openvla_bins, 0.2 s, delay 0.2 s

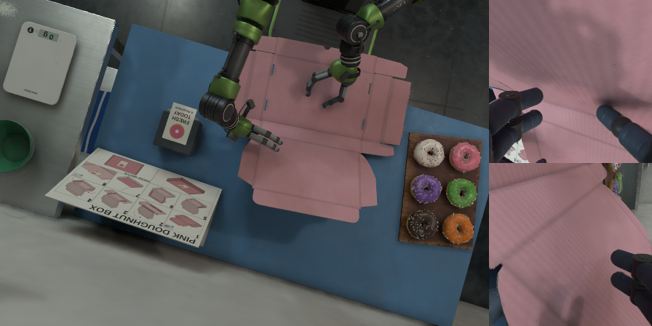R 73 -60 1299, 79 42 44, 43 13 -89, 77, tips 0 -49 146, 12 46 146, -12 46 146. L 234 -208 1360, -57 58 58, 80 55 23, 50, tips 0 34 146, 12 -34 146, -12 -34 146. Base. Camera 1377, 0 -3 -100

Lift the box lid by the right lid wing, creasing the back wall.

129 120 122 116 135 117 175 128 126 128 128 130 128 128 130 128 128 128 128 128 128 128 122 128 129 127 128 128 128 128 128 128 128 128 128
